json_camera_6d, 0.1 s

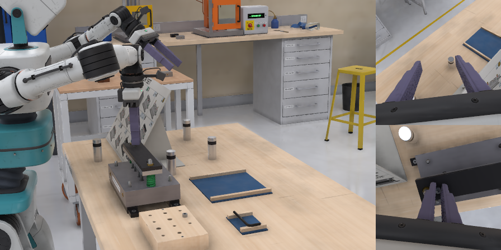R -157 45 1695, 3 96 26, -3 26 -96, 12. L -50 -214 1965, 74 67 -8, -34 26 -91, 72. Base. Camera 636, -3 -96 -27
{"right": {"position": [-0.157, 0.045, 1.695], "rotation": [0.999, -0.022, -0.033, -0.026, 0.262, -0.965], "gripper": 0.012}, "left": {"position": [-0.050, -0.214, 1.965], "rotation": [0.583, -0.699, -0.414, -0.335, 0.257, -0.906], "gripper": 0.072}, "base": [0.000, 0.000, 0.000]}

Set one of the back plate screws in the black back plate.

{"right": {"position": [-0.157, 0.045, 1.695], "rotation": [0.950, 0.055, -0.309, -0.312, 0.256, -0.915], "gripper": 0.000}, "left": {"position": [-0.050, -0.214, 1.965], "rotation": [0.582, -0.700, -0.414, -0.336, 0.256, -0.906], "gripper": 0.072}, "base": [0.000, 0.000, 0.000]}
